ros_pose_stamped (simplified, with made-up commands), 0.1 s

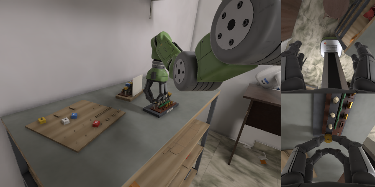R 215 -535 74, 4 11 -99, -94 34 0, 14, tips 17 -14 146, 18 15 146, -18 5 143, -18 -5 143. L 452 78 190, 0 0 -100, 0 -100 0, 126, tips 18 74 147, 18 -74 147, -18 -74 147, -18 74 147. Base. Camera 190 102 357, 13 -92 -37, -99 -16 6
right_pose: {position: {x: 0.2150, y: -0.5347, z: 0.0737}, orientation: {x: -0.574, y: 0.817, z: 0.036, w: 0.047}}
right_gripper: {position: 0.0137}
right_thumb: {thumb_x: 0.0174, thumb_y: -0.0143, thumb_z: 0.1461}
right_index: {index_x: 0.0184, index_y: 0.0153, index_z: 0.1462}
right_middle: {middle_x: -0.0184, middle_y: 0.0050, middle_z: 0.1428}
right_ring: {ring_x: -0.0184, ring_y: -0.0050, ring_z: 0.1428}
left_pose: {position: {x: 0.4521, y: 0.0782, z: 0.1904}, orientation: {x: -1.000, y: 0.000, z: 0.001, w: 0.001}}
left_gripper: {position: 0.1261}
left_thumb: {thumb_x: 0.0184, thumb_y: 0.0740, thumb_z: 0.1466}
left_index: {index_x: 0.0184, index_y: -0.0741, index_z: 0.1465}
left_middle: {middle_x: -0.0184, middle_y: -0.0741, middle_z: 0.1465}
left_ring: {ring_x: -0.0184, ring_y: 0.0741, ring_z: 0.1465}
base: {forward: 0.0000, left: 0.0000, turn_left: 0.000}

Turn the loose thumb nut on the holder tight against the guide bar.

right_pose: {position: {x: 0.2178, y: -0.5342, z: 0.0738}, orientation: {x: -0.511, y: 0.858, z: 0.030, w: 0.050}}
right_gripper: {position: 0.0000}
right_thumb: {thumb_x: 0.0187, thumb_y: 0.0104, thumb_z: 0.1325}
right_index: {index_x: 0.0184, index_y: -0.0194, index_z: 0.1268}
right_middle: {middle_x: -0.0184, middle_y: -0.0181, middle_z: 0.1284}
right_ring: {ring_x: -0.0184, ring_y: 0.0181, ring_z: 0.1284}
left_pose: {position: {x: 0.4520, y: 0.0787, z: 0.1903}, orientation: {x: -1.000, y: 0.000, z: 0.000, w: 0.000}}
base: {forward: 0.0001, left: 0.0001, turn_left: 0.000}
